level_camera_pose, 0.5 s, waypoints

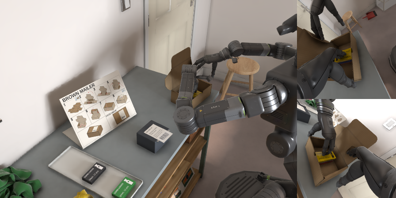R 319 921 1516, -35 94 0, -94 -35 -2, 96, tips 15 -13 123, 21 106 124, 4 107 126, -12 108 121, -28 102 104. L 244 981 1374, -3 100 -7, -33 -8 -94, 96, tips 15 12 123, 21 -106 124, 4 -106 125, -12 -107 121, -28 -105 102. Base. Camera 1831, 0 59 81, 100 0 0
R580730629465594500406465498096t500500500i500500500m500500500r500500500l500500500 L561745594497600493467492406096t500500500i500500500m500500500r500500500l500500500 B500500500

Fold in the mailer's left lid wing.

R589732642468594486414465462096m500500499l499503498 L561747593496599490468490406089t500496501m501506502
